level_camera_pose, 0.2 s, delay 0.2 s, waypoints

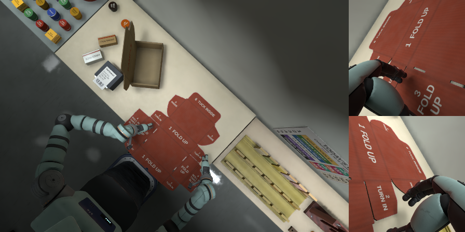R 153 1256 -164, 3 99 11, 14 -11 98, 50, tips 13 8 104, 18 71 106, 3 71 105. L -180 1265 18, -9 99 -4, -91 -10 -40, 81, tips 13 10 103, 18 -89 104, 3 -90 105. Base. Camera 2084, 0 100 8, 100 0 0
R538814209503599511514489598050t500500500i500500500m500500500 L455816255491599496409490460081t500500500i500500500m500500500 B500500500

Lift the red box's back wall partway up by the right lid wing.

R546814226501583556463448577050t500499500m500499500 L468820227500600499404500471081m501501500 B500501500
